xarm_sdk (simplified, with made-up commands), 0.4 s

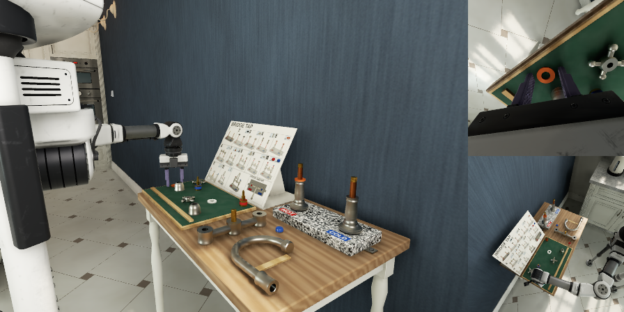R 780 258 25, -1 0 -100, 71 -71 -1, 45. Base. Camera -14 -577 372, 81 55 -20, 56 -83 -1
arm.set_servo_cartesian([780.5, 257.8, 25.2, -179.5, 0.1, 45.1])
arm.set_gripper_position(351)
base.move(0.0, 0.0, 0.0)

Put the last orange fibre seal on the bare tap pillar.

arm.set_servo_cartesian([780.3, 258.1, 24.9, -179.6, 0.2, 45.1])
arm.set_gripper_position(0)
base.move(-0.1, 0.0, 0.0)
